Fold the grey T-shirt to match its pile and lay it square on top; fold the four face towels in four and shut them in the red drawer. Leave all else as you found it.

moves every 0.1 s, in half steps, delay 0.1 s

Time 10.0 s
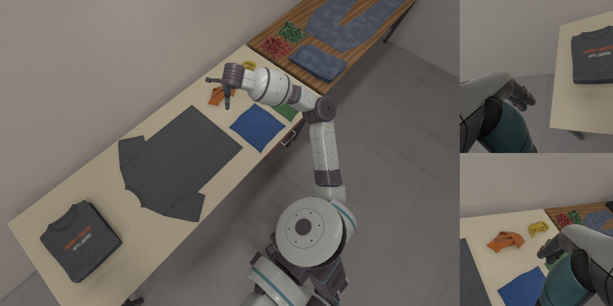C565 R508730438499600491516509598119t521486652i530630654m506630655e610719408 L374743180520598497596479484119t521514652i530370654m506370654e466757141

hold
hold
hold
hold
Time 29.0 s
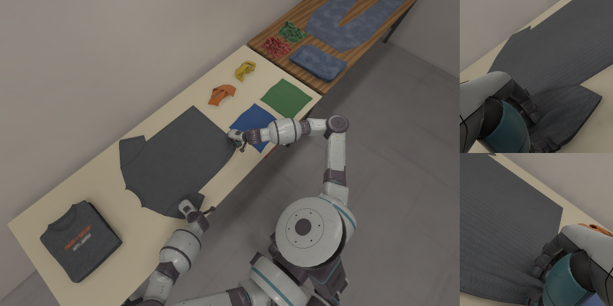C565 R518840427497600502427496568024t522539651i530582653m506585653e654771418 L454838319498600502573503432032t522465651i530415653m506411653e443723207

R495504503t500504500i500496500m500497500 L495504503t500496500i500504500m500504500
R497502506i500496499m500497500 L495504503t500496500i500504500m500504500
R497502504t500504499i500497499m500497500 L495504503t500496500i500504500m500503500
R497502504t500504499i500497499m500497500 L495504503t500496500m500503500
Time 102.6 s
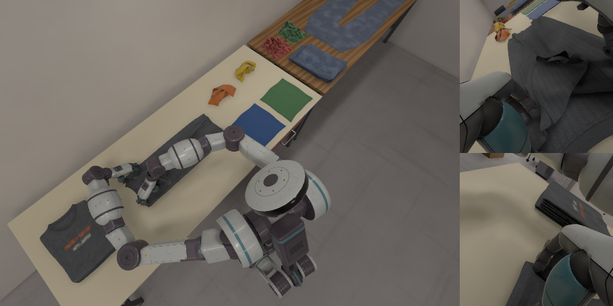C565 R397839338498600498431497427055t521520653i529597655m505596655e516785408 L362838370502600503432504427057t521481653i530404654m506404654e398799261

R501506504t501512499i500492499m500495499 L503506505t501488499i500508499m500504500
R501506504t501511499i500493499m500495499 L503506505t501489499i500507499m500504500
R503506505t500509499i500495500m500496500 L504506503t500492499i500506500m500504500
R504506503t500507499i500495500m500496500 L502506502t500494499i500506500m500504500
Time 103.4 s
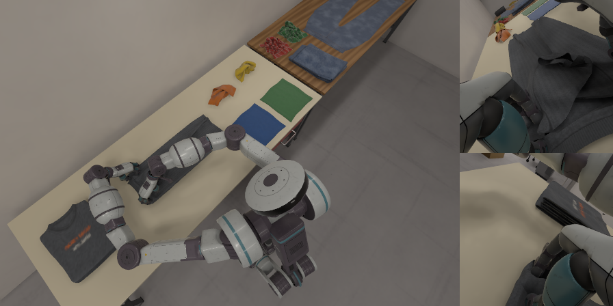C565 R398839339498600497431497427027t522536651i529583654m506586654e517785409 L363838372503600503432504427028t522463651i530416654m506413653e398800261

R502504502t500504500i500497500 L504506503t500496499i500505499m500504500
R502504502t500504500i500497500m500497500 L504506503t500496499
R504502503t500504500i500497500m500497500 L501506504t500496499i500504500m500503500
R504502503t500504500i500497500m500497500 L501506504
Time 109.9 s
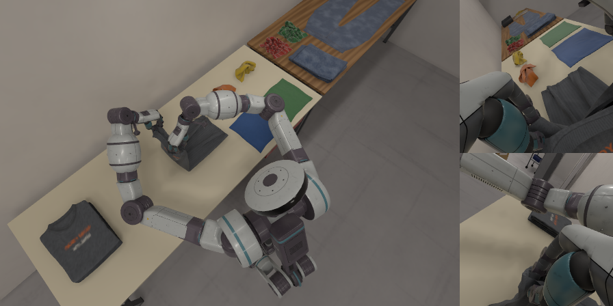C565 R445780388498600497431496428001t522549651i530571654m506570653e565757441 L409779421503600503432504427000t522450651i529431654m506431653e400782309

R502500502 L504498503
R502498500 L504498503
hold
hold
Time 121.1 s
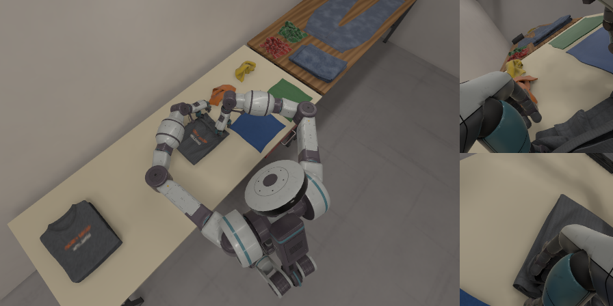C565 R504834451518597519434526430040t521528653i531589654m506588654e619781447 L468834484517597519434526430040t522472654i530412654m506412655e421784348

R510500512 L514500513
R510498512 L512500512
R511500510 L510500512
R511500510i500499499 L510500512
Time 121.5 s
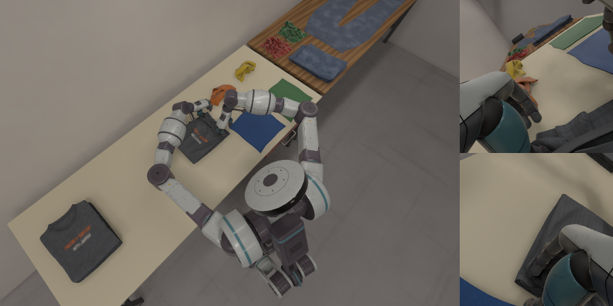C565 R506834453518597519434526430040t521528653i530589655m506588654e621780446 L471834487518597519434526430041t521473653i530412654m506412655e423784350

R510500512 L512500512
R512498512 L512500512t500499500
R510500512 L512498512
R511500510 L510500512
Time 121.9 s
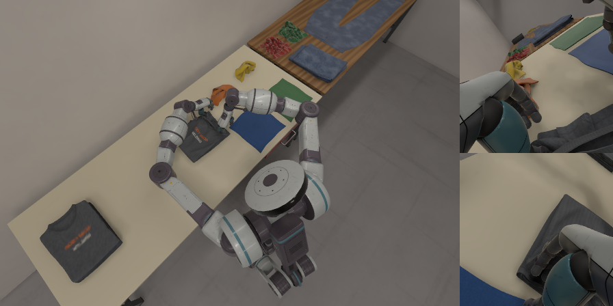C565 R509834455518597519434526430039t521528653i530588654m506588654e622780446 L473834489518597519434526430041t521473653i530412654m506412655e425784353

R511496510 L512496514t500498501
R516480515 L515484519e515486519
R517462519500502500500t500498500i500503500m500502500 L521466522500500502500t500501500i500498500m500498500e518472523
R513450516497510504500t500497500i500504500m500503500 L515454517492500509500t500503500i500497500m500497500e524452528
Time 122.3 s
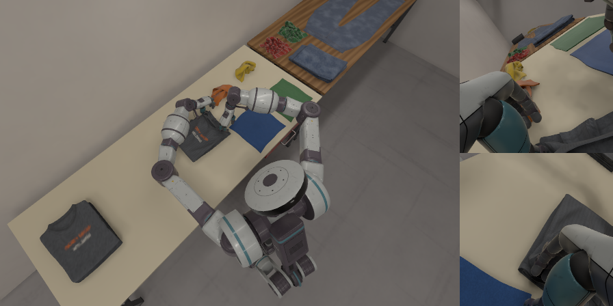C565 R511833458518597519434526430039t521528653i530588654m506588654e624779446 L476832492518597519434526430040t521472654i530412654m506412655e428784355

R509448508495518507500t500498500i500502500m500501500 L509452508483500515500t500501500i500499500m500499500e529436531
R506448503492524509500t500496500i500504500m500504500 L500450500478500521500t500504500i500497500m500497500e533426534
R502450498492526511500t500498500i500501500m500502500 L495452495476500522500t500502500i500499500m500499500e537426535
R500452498492526511500t500495500i500504500m500505500 L488452490476500524500t500505500i500496500m500496500e537428531
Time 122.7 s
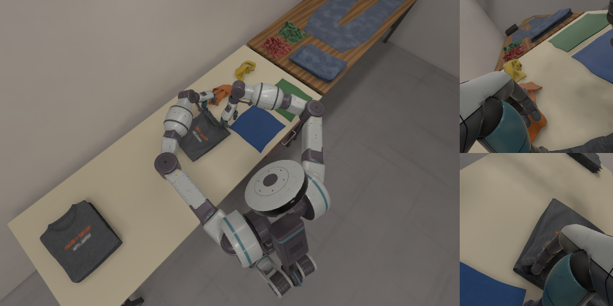C565 R513822460516598514425521437045t521525653i530591654m506591654e629776445 L477823494509599510432513428045t521475654i530410655m506409655e433772362

R503456494492526511500t500498500i500501500m500501500 L483452483476500524500t500501500i500499500m500499500e536430526
R503460492492524511500t500496500i500504500m500504500 L478454476476500522500t500503500i500496500m500497500
R503464492494520509500t500494500i500506500m500506500 L476460474481500519500t500506500i500494500m500494500
R501478494497512506500t501493500i500507500m500506500 L483476481488500512500t500507500i500492500m500492500
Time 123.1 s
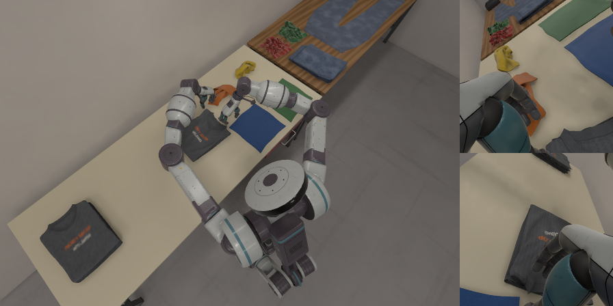C565 R513813458510599506414512451053t521521653i530594654m506595654e635774444 L473814490493600493432490428051t521478654i530406655m506406655e440758367

Rm500504500 Li500495500
hold
Rt500499500
hold
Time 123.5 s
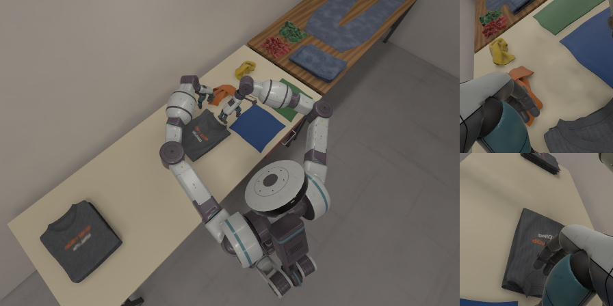C565 R513811457508600504411509455065t522515653i530601654m506601654e637774443 L471811487488598488432483428065t521484654i530399655m506399655e441755367

hold
hold
hold
hold
hold
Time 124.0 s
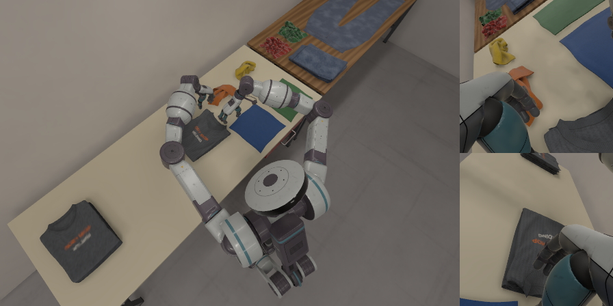C565 R513811458508600504411509455066t521514653i530601654m506601654e637774443 L471811487488598488432483428065t521485654i530399655m506398655e441755367

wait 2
B498503496
B495507489
B492513481
B489518475
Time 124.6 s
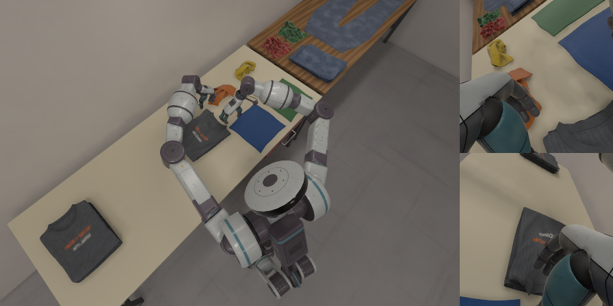C565 R516811457508600504410509457066t521514653i530601654m506601654e638774441 L474811487488598488431483430065t521485654i530399655m506398655e442755367

B486523468
B484527462
B482531456
B480535452
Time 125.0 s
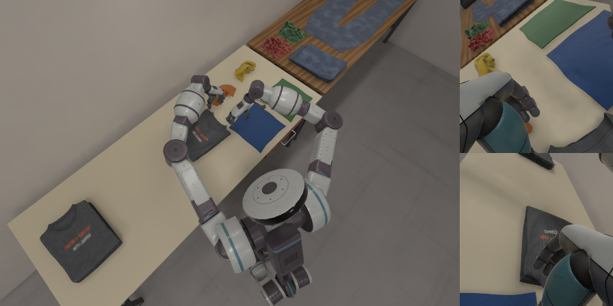C565 R527811451508600503407509466066t521514653i530601654m506601654e647774426 L489811486487598489425483437065t521485654i530399655m506398655e445755369

B479537448
B478539446
B477540444
B476541443
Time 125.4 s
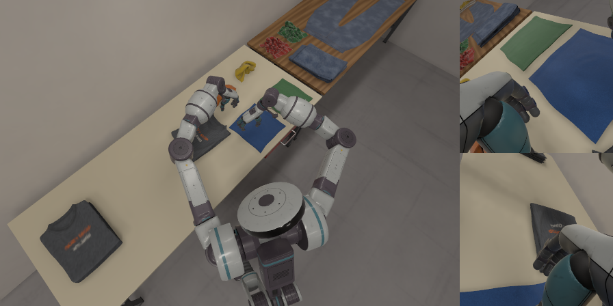C565 R544811441509600502402509480066t521514653i530601654m506601654e659774399 L511811480485598491416483448065t521485654i530399655m506398655e451755372

B477541443
B477540445
B478538447
B480535450
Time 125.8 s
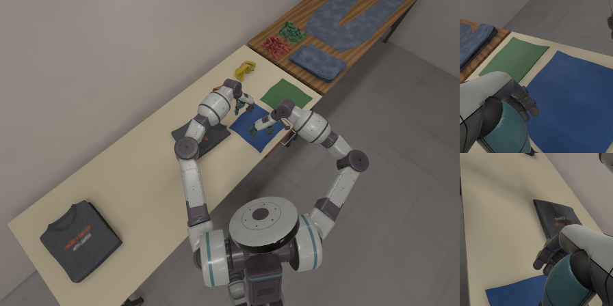C565 R561811426509600501400509496066t521514653i530601654m506601654e667774366 L535811471484598494409483462065t521485654i530399655m506398655e457755374

B482532454
B483529460
B485525466
B488520472
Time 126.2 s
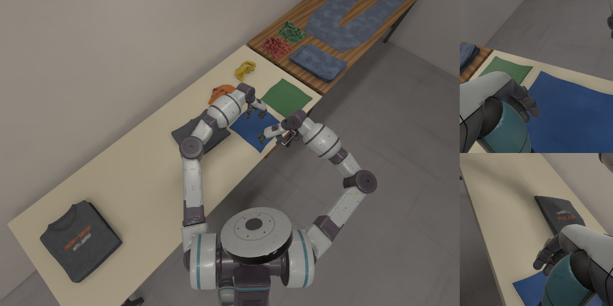C565 R572811414509600500401509508066t521514653i530601654m506601654e670774339 L552811461483598496405482474065t521485654i530399655m506398655e463755374

B491515478
B494510485
hold
hold
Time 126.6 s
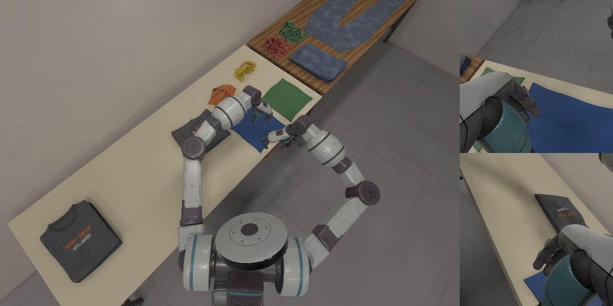C565 R576810408509600499401509514066t521514653i530601654m506601654e670774326 L559810456483598497404483480065t521485654i530399655m506398655e466755374

hold
hold
R500498500
hold
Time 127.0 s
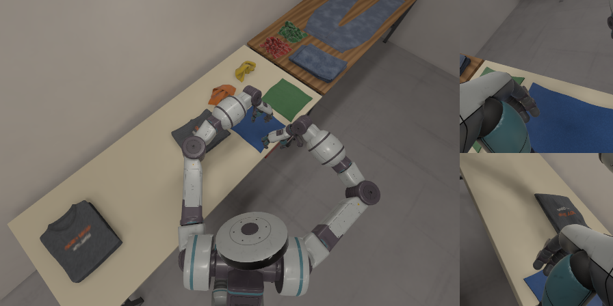C565 R577811408509600499401509514066t521514653i530601654m506601654e670774326 L559811456483598497404483480065t521485654i530399655m506398655e466755374

hold
hold
R482498509500514500500 L473500506500498498500
R464496518502528502500 L444498509500494498500
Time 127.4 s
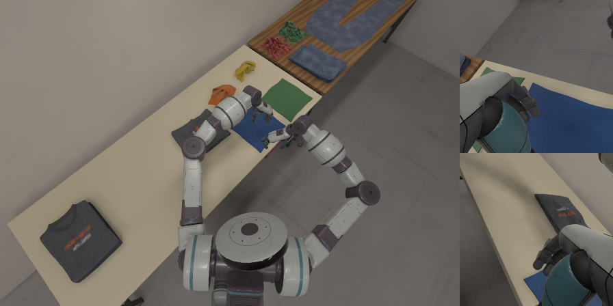C565 R576810408509600499401509514066t521514653i530601654m506601654e670774326 L559811456483598497404483480065t521485654i530399655m506398655e466755374

R452494522502534502500 L423496511500492498500
R452494522502534500500 L425496510501494496500e437494491
R456496523502534500500 L431498511501494496500
R458496523504536503500 L435498513500494498500
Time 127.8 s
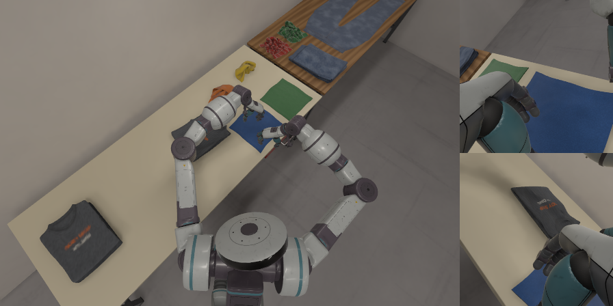C565 R567809413508600498408508537066t521514653i530601654m506601654e667772329 L544810458485599497404485475065t521485654i530399655m506398655e454755373

R456496523504536503500e485484516 L437498512500492498500
R454496521504536503500e483482517 L435498511500492498500
R454496521502534502500e478484523 L433498513500494498500
R456498521502534502500 L435500513501494496500
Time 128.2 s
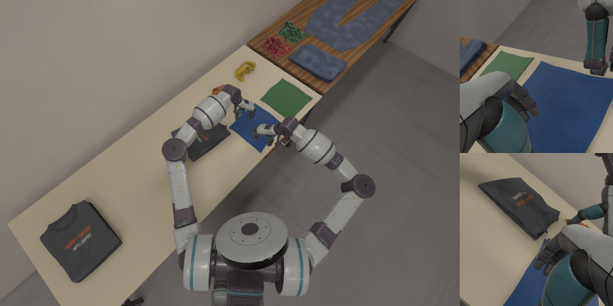C565 R558808417506600497420506560066t521514653i530601654m506601654e664769333 L531810461487599497406487470065t521485654i530399655m506398655e444755371

R458500523504534501500 L439500514501494496500
R458498521504536501500 L441500514500492498500e462502487
R454498519504536501500 L443498513500492498500e465500488
R456498521504536503500 L443496513500492498500e467498488
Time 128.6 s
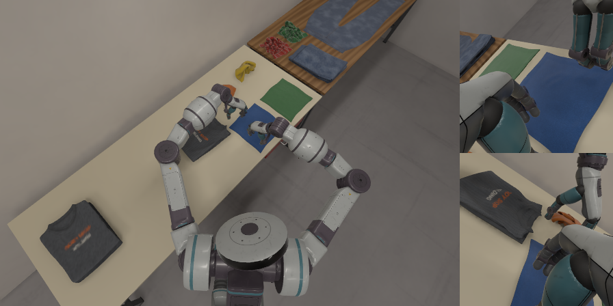C565 R549808422504600497437505578066t521514653i530601654m506601654e658767338 L519810464489599496407489465065t521485654i530399655m506398655e435757369

R456500521504534501500 L443500513500494498500e469500489
R456500521502534500500 L443500515502494498500
R456500521502534500500 L445500515502494498500
R456500521502534502500 L445500515501494496500
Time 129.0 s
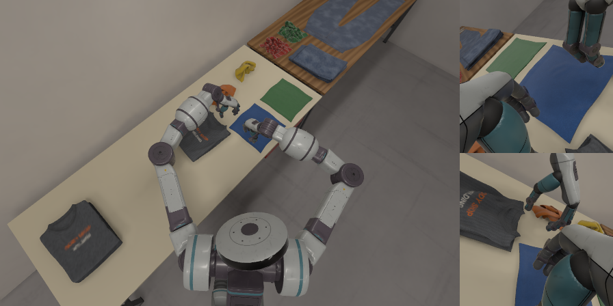C565 R540808426502600498458503591066t521514653i530601654m506601654e651765344 L507809467491600497408491461065t521485654i530399655m506398655e429756367

R456500521504534501500 L449500516501494496500
R456500519504536501500e446484534 L449500516500492498500
R456500519502534500500 L451500516500492498500
R456498519502534500500 L451500516500494498500
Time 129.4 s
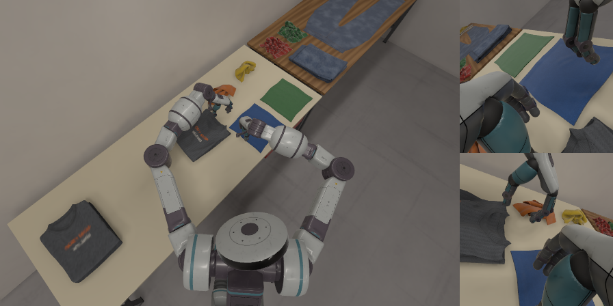C565 R531808430501600499482501598066t521514653i530601654m506601654e641763351 L497809470494600497410493456065t521485654i530399655m506398655e423758365

R456502519502534500500 L451502516502494498500e483500493
R456502521502536500500 L455502517502494498500
R456504519502534498500 L455502517503492496500
R456510519502534498500t500501500 L455510517503492496500m500501500
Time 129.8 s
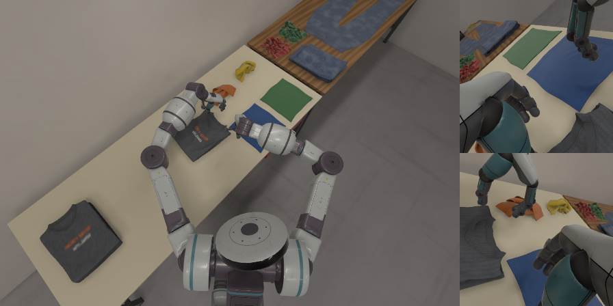C565 R522808435499600499507501600066t521514653i530601654m506601654e628761358 L487809473495600498412495452065t521485654i530399655m506398655e420759363

R456520519502534498500e426496528 L454516519503492496500
R456528519502534498500 L458522519503492496500
R456532519503534496500 L461530518503492496500e485512491
R456538519503536496500i500499500 L461532518503492496500
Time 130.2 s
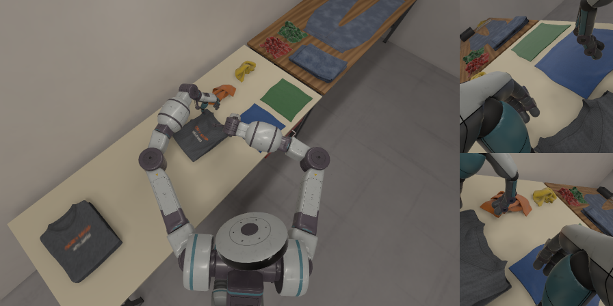C565 R514812439500600501531499595066t522515653i530601654m506601654e613761364 L478813477499600499415498447065t521485654i530399655m506399655e417762362

R456542519502536498500m500499500 L461538516503492496500
R456548519502534498500 L461542518503492496500
R458546519502534498500 L462542520505492497500
R459544517502532498500 L469538517503494496500
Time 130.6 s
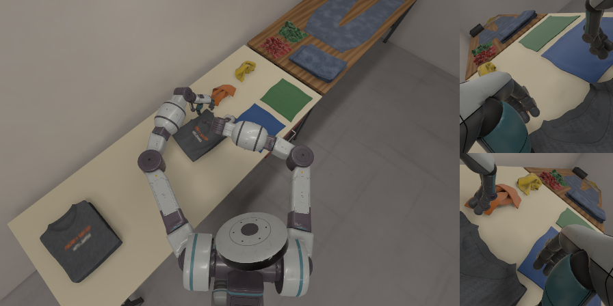C565 R505821443501600502553498585065t522515653i530601654m506601654e596765368 L470821481501600501418501442065t521485654i530399655m506399655e415766361

R474528510502520498500 L480526511503496496500
R489512502502508498500
L500498500
hold
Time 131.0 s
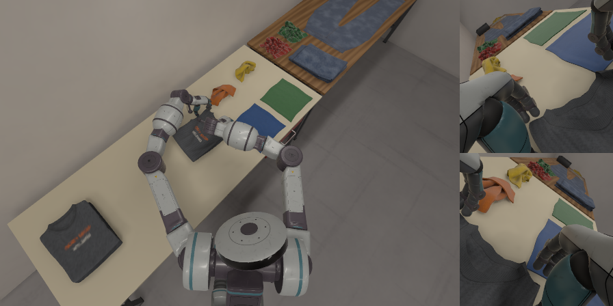C565 R500826445502600503564497577065t522515653i530600654m506600654e585769369 L466825483504600502420504441065t521485654i530399655m506399655e414770361

hold
hold
hold
hold
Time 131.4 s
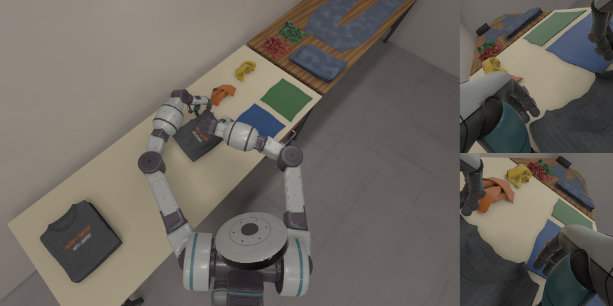C565 R500826444502600503563496577065t522515653i530600654m506600654e585769369 L466825483503600502420504441065t521485654i530399655m506399655e414770361

L500498500
hold
hold
hold
R494514501 L497512493
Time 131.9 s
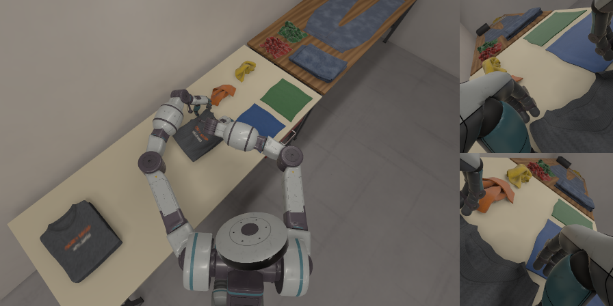C565 R500825444502600503563496577065t522515653i530600654m506600654e585769369 L466825483503600502420504441065t521485654i530399655m506399655e414770361

R488528500e490508500 L496526487
R484538499 L494534485
R486532500 L494532489
R492528499 L497524491e490504496
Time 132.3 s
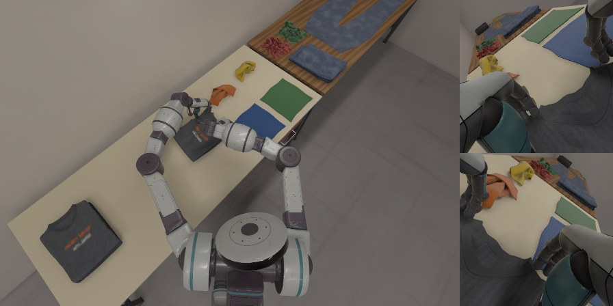C565 R498831444502600503563497577065t522515653i530600654m506600654e583771369 L466830480503600502420504440065t521485654i530399655m506399655e411772359

R498520500 L499520496
R500516500 L500514500
R500514500 L500516500
R498518500 L500518500
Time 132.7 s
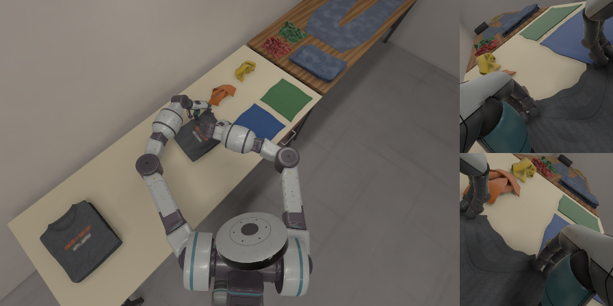C565 R498835444502600503563496577065t522515653i530600654m506600654e582774369 L465834480503600502420504441065t521485654i530399655m506399655e410773359

R500518500 L500518500
R500516500 L500516500
R502514500 L500516500t501499500
R500512500 L500516500
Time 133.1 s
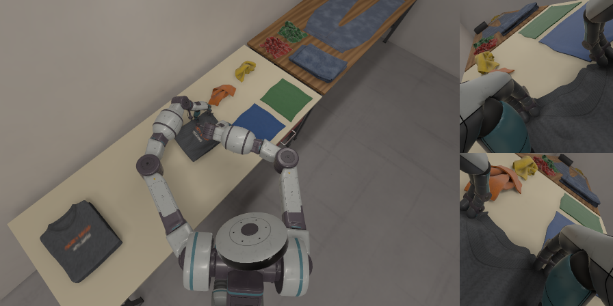C565 R497838444502600503563496577064t522515653i530600654m506600654e582776369 L465836480503600502420504441065t521485653i530399655m506399655e410775359

Li500501500
hold
Rt499500500i500500501 Lt502499500
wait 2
R501508504t499502500i500498500m500498500 L502510502t501498500i500502500m500502500
R503508505t500503500m500499500 L503508505t501496500
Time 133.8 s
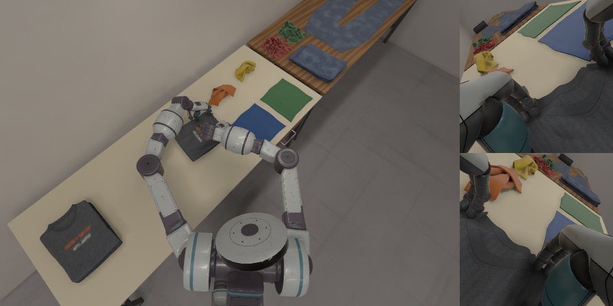C565 R497838444502600503563497577064t522516653i530601655m506600654e582776369 L465836480502600502420503441064t521484653i530400655m506399655e411775359

R503508507t500509499i500495499m500497499 L503508505t501491499i500506499m500503499
R505508507t501515499i500492499m500495499 L503508505t501485499i500509499m500505499
Rt501515499i500491499 L505508505t501485498i500509499m500505499
R505508505t501512499i500491499m500495500 L505508505t501487499i500508500m500505500
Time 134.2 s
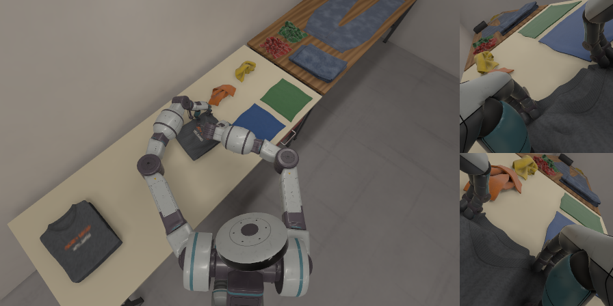C565 R498838445502600503563497577050t522525653i530595654m506596654e582776369 L466836480503600502420503441050t521476653i530407654m506404654e411775359

R503508505t501510499i500492499m500494500 L505508505t501490499i500507500m500506500
R503506507t500508499i500493499m500494500e500494500 L503506505t501492499i500506499m500506500
R503506505t500507499i500493500m500495500 L505506505t500493499i500506499m500506500
R503506505t500507499i500493500m500495500 Lt500494499i500506499m500505499
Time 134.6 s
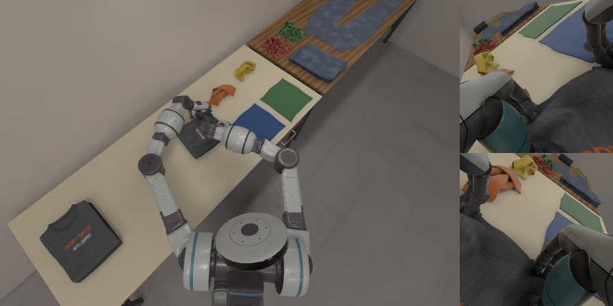C565 R499838446502600503563496577033t522535652i530587653m506589653e582776369 L467836481503600502420504441032t522465651i530415653m506411654e412775360

R503506505t500506499i500494500m500496500 L503506505m500504500
R503506505t500506499i500494499m500496500 L503506505t500495500i500504500m500503500
R503508505m500496500 L505506505i500503500m500503500
R503508505t500505499i500495499 Lt500495499i500504500m500503500
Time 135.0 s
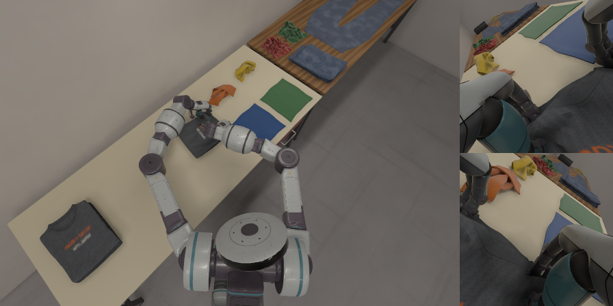C565 R499838446502600503563496577024t522538651i530583654m506585653e583775369 L468836481503600502420504441024t522462651i530419653m506416653e413776360

R503506505t500506499i500495499m500497500 L503506505t500494499i500504500m500504500
R503506505t500506499i500495499m500497499 L503506505i500504500
R503506505t500507498i500495499m500497499 L505506505t501494499i500505499m500504500
R503506505t500507498i500495499m500497499 L505506505t501494499i500505499
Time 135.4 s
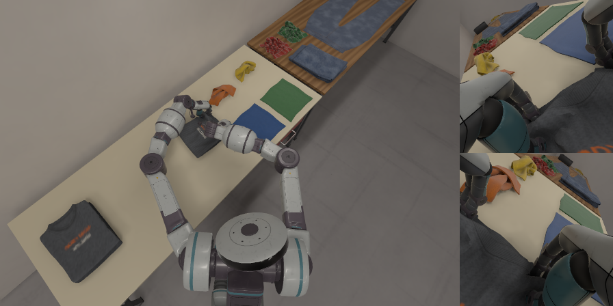C565 R500838447502600503563496577019t523540651i530580653m506581653e583775369 L468836482503600502420504441018t522459651i530422654m506419653e414776361

R503506507i500495499m500497500 L505508505t501493499i500505499m500504500
R503506507t500506499 L505508505t501492498i500505499m500503499
R505506507 L505506505i500506499m500503499
R505506507t500507499i500496500m500498500 L507506505t500492498m500503499
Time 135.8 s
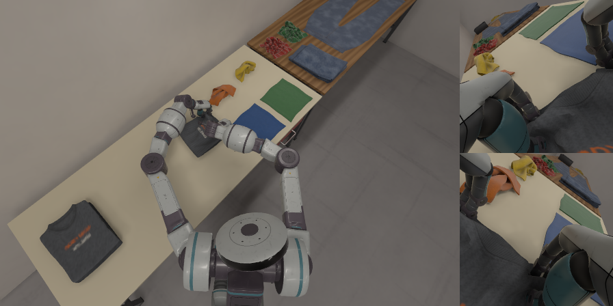C565 R500838448502600503563496577016t523542651i530578653m506579653e583775369 L469836483503600502420504440014t522457651i530424653m506422653e415776361

R507506507 L507508505
Rt500507498i500495499m500497500 L505508505i500506498m500503499
R503508505t500508498i500494499 Li500505499m500503500
Rm500497499 Lt500495499i500504499m500502500
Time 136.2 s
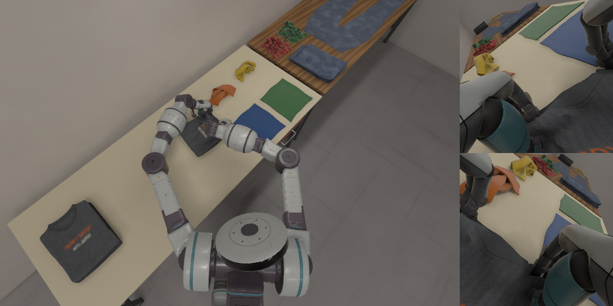C565 R501838449502600503563496577014t523543651i530577653m506578654e583775369 L470836483503600502420504441013t522457652i530425654m506423653e416776362

Rt500508498m500497499 Lt500496499i500503499
Rt500509498i500494498 Lt500495499
Lt501491498i500506498m500503499
Rm500497500 Lt501490498
hold
Rt500510497m500497499 Lt501490497i499507498m500503499
Lm500504499
Ri500494499
hold
hold
Rm500497499
R502508502
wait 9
R500494500 L498496502
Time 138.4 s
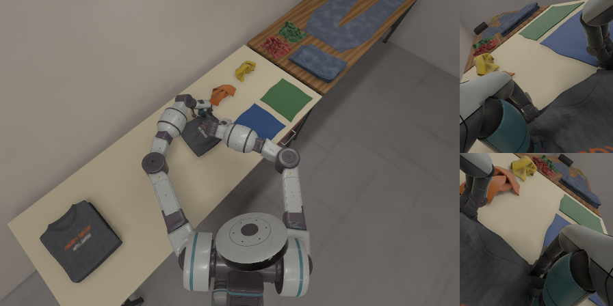C565 R501838449502600503563496577012t523543652i530575654m505576653e583775369 L470836483503600502420504441011t522456652i529425654m505424654e416776362

R498482498 L496484499
R498472498 L496474499e493478495
R497468495 L494468497
R495466493t500509498 L495464495
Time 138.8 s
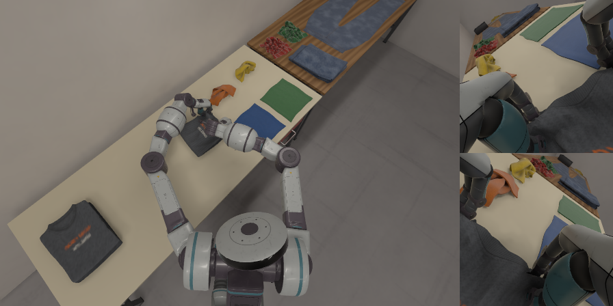C565 R501834449502600503563496577010t523544652i530575654m505576653e584774369 L470833483503600502420504441011t522456652i529425654m505425654e415774362

R493470491e496478501 L493468493
R493470493i500494498m501497500 L493470495i500507498
R491468492t500509497i500493498m501496499 L491470494
R491470490 L491470492
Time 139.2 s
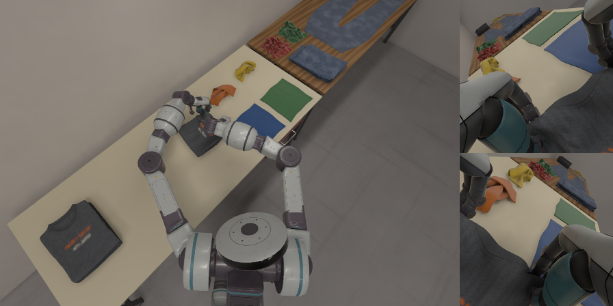C565 R500828447502600503563496577010t523545652i530575654m506576654e583770369 L468826482503600502420504441011t522456652i529425654m505425654e413770360

R489470490t500510497 L489470490
R489470490 L488472490
R488470490 L488472490
R488472490i499492498 L488472490
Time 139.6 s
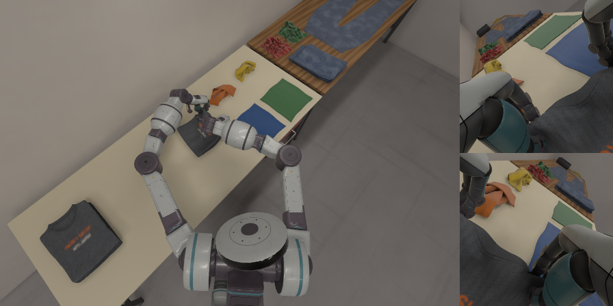C565 R498821445502600503563496577009t523545652i530575654m506575654e582767369 L466820480503600502420504440011t522456652i530425654m505425654e411768359

R488474488m500496499 L488472490
R488474488 L484472489e484480487
R486476487 L486476487
R491484492 L491482492
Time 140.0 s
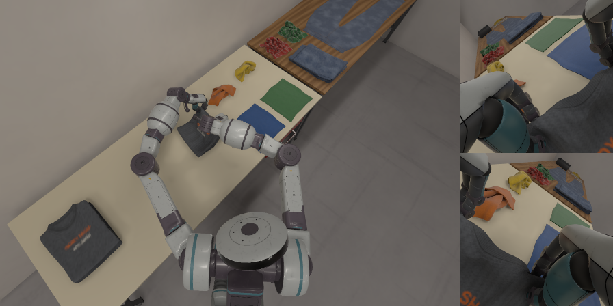C565 R495816443502600503564496577009t523545652i529574654m506575654e581765369 L463814478503600503420504440011t522456652i530425654m505425654e407765357

Rt500511497m500496498
hold
hold
Ri500492497m500496499
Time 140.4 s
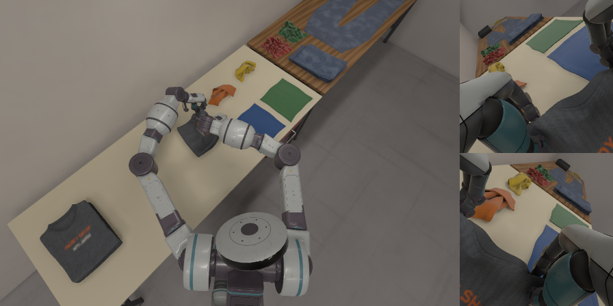C565 R494815442502600503563496577009t523545652i529575654m506574654e580764369 L463813477503600502420504441011t522456652i530425654m505425654e406764356

hold
R498498498e498492500 L500498498
R498498498 L500498498
hold
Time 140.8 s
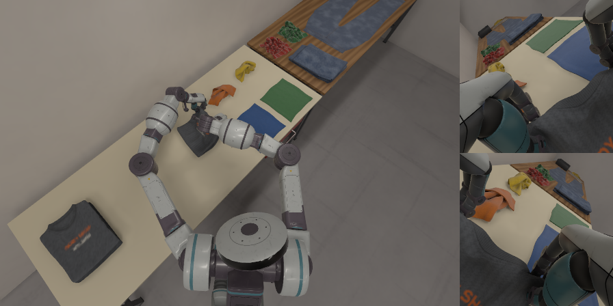C565 R494815442502600503564496577009t523545652i529574654m506574654e580763369 L463813477503600502420504441011t522456652i530425654m505425654e406763356

hold
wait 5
R493488493498500502500 L493488493498500502500
R484474485 L484476485497500504500
R479466480495500503500 L479466482497500504500
